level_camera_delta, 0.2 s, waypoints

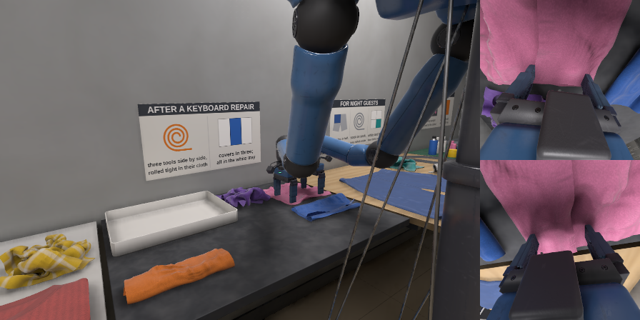R 319 371 1123, 0 100 1, -51 -1 86, 94. L 178 371 1031, -1 100 1, 48 1 -88, 94. Base. Camera 388, -1 20 98, 100 4 0

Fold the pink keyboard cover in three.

R498488503500500500500 L498488502501500500500
